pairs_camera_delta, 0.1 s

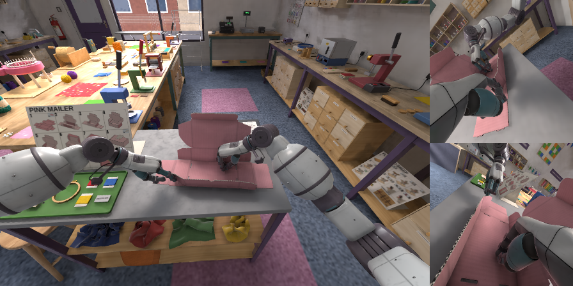R 50 114 747, -10 73 68, -95 -28 16, 0, tips 20 56 151, 30 64 155, 7 61 153. L -252 154 685, 5 63 77, -98 18 -9, 0, tips 45 -96 117, 41 -136 150, 7 -50 81. Base. Head 0 42. Camera 604, 0 -75 -67

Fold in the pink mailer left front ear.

R: position x=+0 y=+20 z=+18 rotation rx=-0.4 ry=+0.6 rz=-0.8 grip=+1 thumb thumb_x=+5 thumb_y=+26 thumb_z=-12 index index_x=-1 index_y=-22 index_z=-10 middle middle_x=+0 middle_y=-8 middle_z=-4 | L: position x=+28 y=-25 z=+27 rotation rx=-3.0 ry=+6.0 rz=+5.3 thumb thumb_x=+0 thumb_y=+0 thumb_z=+1 index index_x=-1 index_y=-1 index_z=+0 middle middle_x=+0 middle_y=+0 middle_z=+0 | base forward=+0 left=+0 turn_left=+0.0
